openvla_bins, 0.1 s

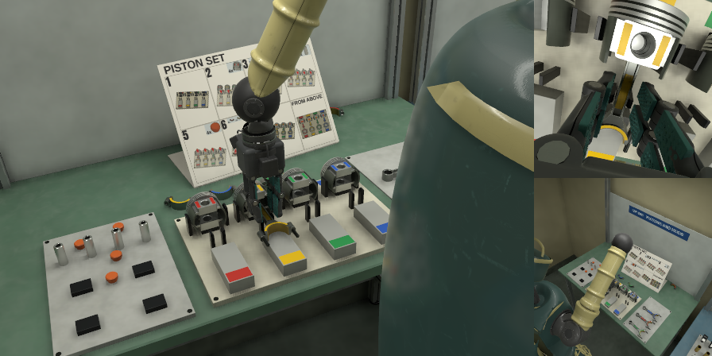R -4 58 1075, 7 86 50, 92 -25 30, 30. Base. Camera 675, -5 -85 -52

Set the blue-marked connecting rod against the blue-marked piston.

127 123 124 128 128 128 68 128 128 128
